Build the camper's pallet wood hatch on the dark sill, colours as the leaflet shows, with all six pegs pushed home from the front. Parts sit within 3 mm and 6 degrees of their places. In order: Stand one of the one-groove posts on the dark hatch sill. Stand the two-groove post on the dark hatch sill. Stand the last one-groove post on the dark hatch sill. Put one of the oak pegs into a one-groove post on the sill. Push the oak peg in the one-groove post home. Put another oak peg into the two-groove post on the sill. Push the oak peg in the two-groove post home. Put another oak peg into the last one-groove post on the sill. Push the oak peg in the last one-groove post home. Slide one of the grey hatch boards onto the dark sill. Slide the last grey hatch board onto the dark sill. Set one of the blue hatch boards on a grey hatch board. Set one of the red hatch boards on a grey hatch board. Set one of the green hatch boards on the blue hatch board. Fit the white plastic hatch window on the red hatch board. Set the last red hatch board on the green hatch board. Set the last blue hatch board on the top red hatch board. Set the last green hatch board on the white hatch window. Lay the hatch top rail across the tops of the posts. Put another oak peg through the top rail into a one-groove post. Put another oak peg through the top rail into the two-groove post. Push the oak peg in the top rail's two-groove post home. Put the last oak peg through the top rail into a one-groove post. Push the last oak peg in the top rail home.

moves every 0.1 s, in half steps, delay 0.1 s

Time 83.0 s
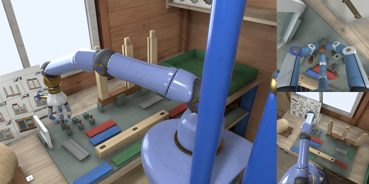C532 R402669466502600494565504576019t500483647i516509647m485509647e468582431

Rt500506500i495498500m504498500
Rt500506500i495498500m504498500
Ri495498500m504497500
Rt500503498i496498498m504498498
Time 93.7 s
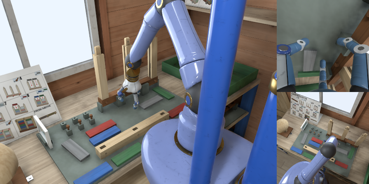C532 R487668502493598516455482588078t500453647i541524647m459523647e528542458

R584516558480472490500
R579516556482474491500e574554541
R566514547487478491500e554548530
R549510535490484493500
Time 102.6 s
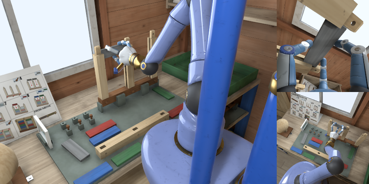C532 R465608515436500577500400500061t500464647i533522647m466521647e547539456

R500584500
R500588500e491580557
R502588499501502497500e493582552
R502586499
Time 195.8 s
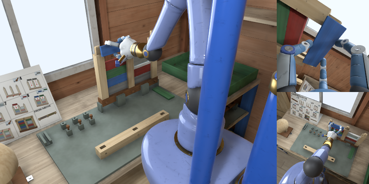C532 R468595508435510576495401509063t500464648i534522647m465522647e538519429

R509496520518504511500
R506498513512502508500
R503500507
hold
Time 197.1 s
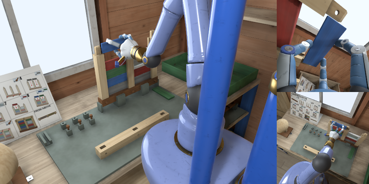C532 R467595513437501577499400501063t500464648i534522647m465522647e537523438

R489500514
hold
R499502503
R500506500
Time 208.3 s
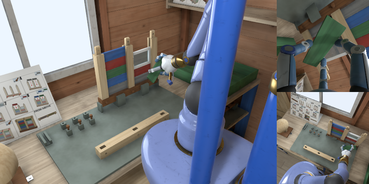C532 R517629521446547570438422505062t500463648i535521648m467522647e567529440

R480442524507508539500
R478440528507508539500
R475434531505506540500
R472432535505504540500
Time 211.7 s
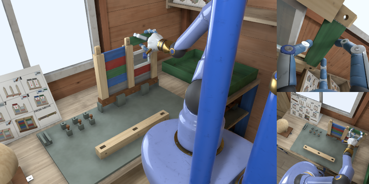C532 R498600542436503577499400503062t500463648i535521648m467522647e572539450

R499512498
hold
hold
hold
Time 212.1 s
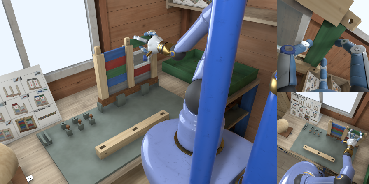C532 R498602542436503577499400503062t500463648i535521648m467522647e572540451

R502500499t500502500i500499500m500499500
Rt500499500i499500500m501500500
R502500499i501500500m499500500
R503500497t500499500i502500500m498500500
R504502494t500499500i503501500m497501500
R507504492t500498500i503501500m497501500
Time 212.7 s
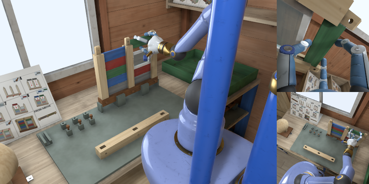C532 R499603541436503577499400503066t500460648i535522648m466523647e572540451

R510508489t500491499i507504500m492503500
R512510483t500492498i505502499m494502499
R515510471496500495500t500495498i502501499m497500499
R516508458489498490500t500500499i500499499m500499500
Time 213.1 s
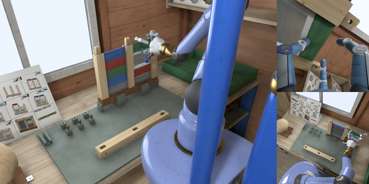C532 R502605537436504577498400504079t500452647i541524647m459525646e573539449

R511510447481498482500
R504514443475498479500
R502516442470498474500
R499518441469498472500
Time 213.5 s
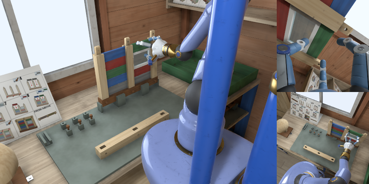C532 R503608526438526574484403521077t500453646i540523647m460524647e568527437

R498520439469498472500
R496522440469498472500e467462438
R493524442468500473500e468468444
R490526441468502473500e469474453
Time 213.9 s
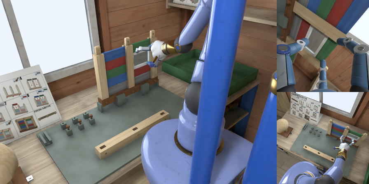C532 R503613514443549566468413538077t500453646i540523647m460524647e561519424

R486530441469502472500
R485534439471502471500
R481538440471504471500
R477540440471506471500
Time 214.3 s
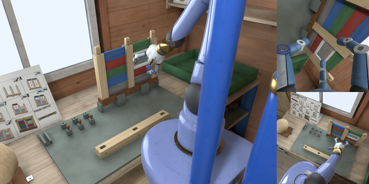C532 R501621500459574553453433557077t500453646i540523647m460524647e555515418

R472546436471506471500
R471552432470506470500
R470560426472504469500
R472568420477504469500e453514542
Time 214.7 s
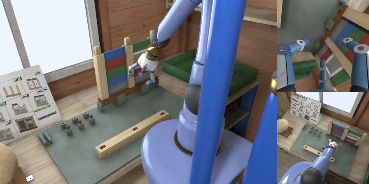C532 R495632485479590537444457571077t500453646i540523647m460524647e546515421

R473572418482504471500e450520550
R475574417485502472500
R477576416487500473500
R477576418490500474500
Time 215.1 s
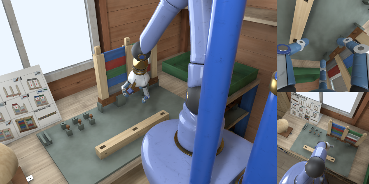C532 R491648467498596527438478575077t500453646i540523647m460524647e534520432

R481570425492500477500
R483560435493500481500
R488544450493500485500
R492528468496500491500
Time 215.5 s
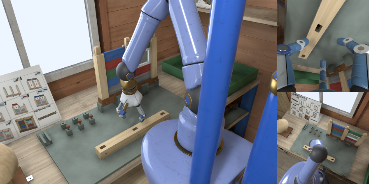C532 R488659455511597524436489576077t500453646i540523647m460524647e520529441

R497514484
hold
hold
hold
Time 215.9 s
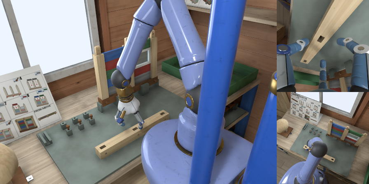C532 R487662452514596522435492576077t500453646i540523647m460524647e518531442

R497512499
R497524499
R497534499498500501500e483526525
R499536498e483530525
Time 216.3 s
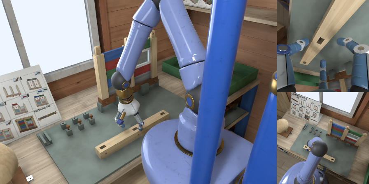C532 R487665452514597522435492576077t500453646i540523647m460524647e515534444

R500534500
R500532500
R499528498
R502524499
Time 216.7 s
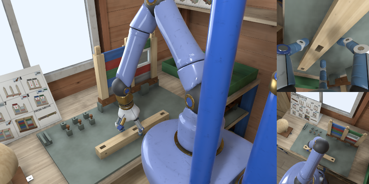C532 R487673451514597521435492576077t500453646i540523647m460524647e511539448

R500514500
hold
hold
hold
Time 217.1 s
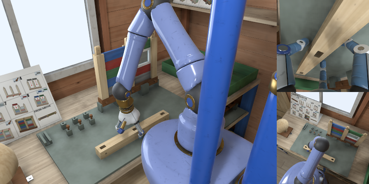C532 R487675451513597522435492576077t500453646i540523647m460524647e510541449

Rt500516500i489494500m511493500
hold
Rt500516500i490494500
Rt500511500
Rt500516498i495496500m505496499
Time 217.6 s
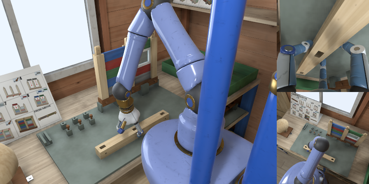C532 R487675451513597521435492576056t500465648i531519647m469519647e510541449

Rt500518496i494494499m506494498
Rt500521494i493491498m507491497
Rt500523491i492487496m507487496
Rt500523490i492484496m507484496
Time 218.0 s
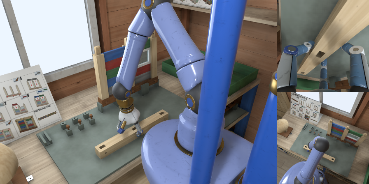C532 R487675451514597521435492576053t500469648i530521647m470521647e510541449

Ri493482495m507482495
hold
hold
R500484500
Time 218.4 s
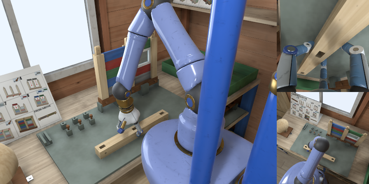C532 R487675451514597521435492576052t500469647i530520647m470520647e510541449

R501468502
R500444509
R498426519
R495414537501500497500e560452472
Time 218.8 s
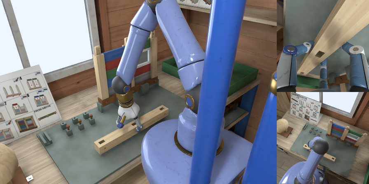C532 R486665453513597522435492576052t500469648i530519647m470519646e517533444

R495412555
R495412564
R494412567
R492412568502502499500
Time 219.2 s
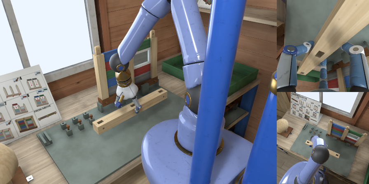C532 R485646466514597522435492576052t500469648i530519647m470519646e529525438

R492414568
R494414567e529490491
R494412567
R494414569
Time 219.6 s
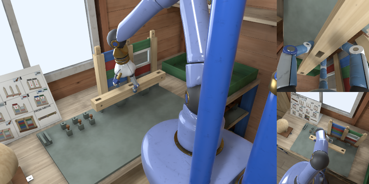C532 R484626482514597522436492576052t500468648i530519647m470519646e535522436

R494414567501500497500
R494414569
R493416570
R495416571
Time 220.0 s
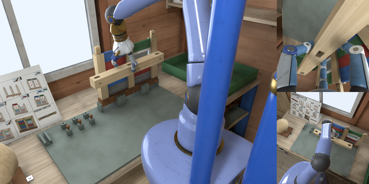C532 R483610494515596521436493576052t500468648i530519647m470519646e536523437

R495416571e497518528
R496418572
R496422577
R493428580
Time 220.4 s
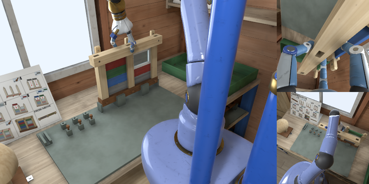C532 R482593509515597521436493576052t500468648i530519647m470519646e534528444

R493438585501500502500
R493462585
R494486578501500502500
R494500558
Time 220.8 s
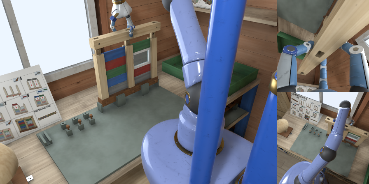C532 R480584526514597520436494576052t500468648i530519647m470519646e524539454

R495504537
R498502519
hold
hold
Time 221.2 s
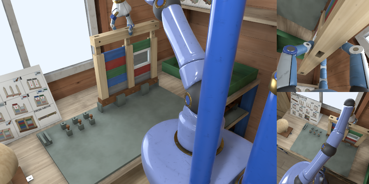C532 R480585532514597521436493576052t500468648i530519647m470519646e520544457

hold
R497500499497500499500
R493502499
R493502499
